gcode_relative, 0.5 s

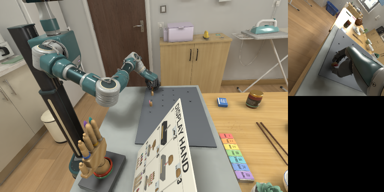R 549 -25 28, 1 -1 -100, 97 -24 1, 17, tips 15 31 124, 24 63 125, 7 63 125, -10 40 66, -22 39 60. Base. Camera 498 -838 513, -1 83 -55, 100 -5 -9

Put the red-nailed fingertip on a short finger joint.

G91 G1 X0.0 Y0.0 Z0.0 A0.0 B0.0 C0.0 S0.0
M100 (thumb) 0.1 4.9 -0.7
M100 (index) 0.1 -5.2 0.1
M100 (middle) 0.0 -3.9 0.3
